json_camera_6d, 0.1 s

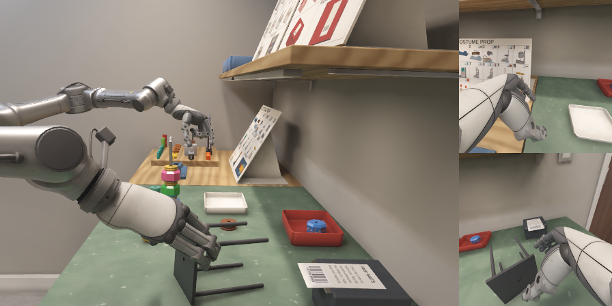R -76 142 616, 25 65 72, 90 10 -41, 91, tips 10 -2 134, 25 105 137, 7 104 135, -11 104 132. L -97 -37 1301, 24 92 -31, -87 6 -48, 40, tips 12 -12 134, 16 -89 135, 7 -47 80, -11 -43 71. Base. Camera 360, 3 -98 -18
{"right": {"position": [-0.076, 0.142, 0.616], "rotation": [0.344, -0.754, 0.560, 0.904, 0.104, -0.414], "gripper": 0.091, "thumb": [0.010, -0.002, 0.134], "index": [0.025, 0.105, 0.137], "middle": [0.007, 0.104, 0.135], "ring": [-0.011, 0.104, 0.132]}, "left": {"position": [-0.097, -0.037, 1.301], "rotation": [0.424, -0.382, -0.821, -0.874, 0.063, -0.481], "gripper": 0.040, "thumb": [0.012, -0.012, 0.134], "index": [0.016, -0.089, 0.135], "middle": [0.007, -0.047, 0.080], "ring": [-0.011, -0.043, 0.071]}, "base": [0.000, 0.000, 0.000]}

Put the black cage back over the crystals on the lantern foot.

{"right": {"position": [-0.075, 0.135, 0.619], "rotation": [0.338, -0.722, 0.604, 0.913, 0.097, -0.395], "gripper": 0.092, "thumb": [0.010, -0.002, 0.133], "index": [0.025, 0.106, 0.135], "middle": [0.007, 0.105, 0.135], "ring": [-0.011, 0.105, 0.132]}, "left": {"position": [-0.097, -0.038, 1.301], "rotation": [0.424, -0.383, -0.821, -0.875, 0.063, -0.481], "gripper": 0.040, "thumb": [0.013, -0.012, 0.134], "index": [0.017, -0.090, 0.135], "middle": [0.007, -0.047, 0.080], "ring": [-0.011, -0.043, 0.071]}, "base": [0.000, 0.000, 0.000]}
